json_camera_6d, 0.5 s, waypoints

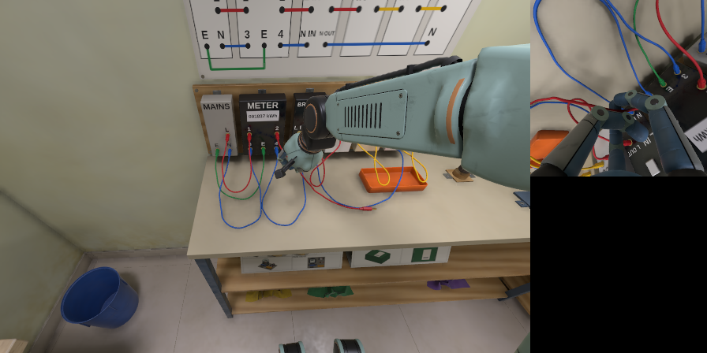R 78 -30 610, -14 30 94, -27 -93 26, 11, tips 0 29 102, 5 -2 139, -6 -3 139. Base. Camera 535, 0 -70 -72
{"arm": {"position": [0.078, -0.030, 0.610], "rotation": [-0.954, 0.214, -0.212, -0.266, -0.930, 0.255], "gripper": 0.011, "thumb": [0.000, 0.029, 0.102], "index": [0.005, -0.002, 0.139], "middle": [-0.006, -0.003, 0.139]}, "base": [0.000, 0.000, 0.000]}

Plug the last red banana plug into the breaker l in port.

{"arm": {"position": [0.178, 0.034, 0.575], "rotation": [-0.848, 0.375, -0.375, -0.485, -0.835, 0.261], "gripper": 0.013, "thumb": [0.000, 0.028, 0.100], "index": [-0.007, -0.004, 0.132], "middle": [0.007, -0.004, 0.132]}, "base": [0.000, 0.000, 0.000]}
